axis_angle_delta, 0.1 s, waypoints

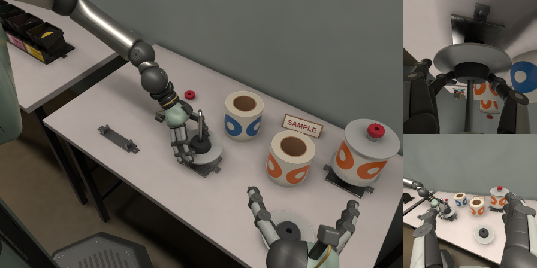R 474 -415 1212, 62 75 -21, 76 -65 -7, 126, tips 0 -75 145, 23 74 147, 0 74 147, -23 74 147. L 508 23 893, 33 -53 -78, 84 55 -1, 59, tips 0 42 145, 23 -78 145, 0 -35 146, -23 -78 145. Base. Camera 216 -582 1682, 30 59 -75, 90 -45 0

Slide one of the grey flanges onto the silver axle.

right position: 0.0 0.0 0.0; rotation: -0.63 -0.78 0.07 0.1; index: 0.0 0.0 0.0
left position: 0.0 0.0 -0.9; rotation: 0.32 0.13 0.94 0.9; gripper: 4.5; thumb: 0.0 -1.6 -0.2; index: 0.0 0.0 0.0; middle: 0.0 2.4 -0.6; ring: 0.0 0.0 0.0
base: 0.0 0.0 0.0
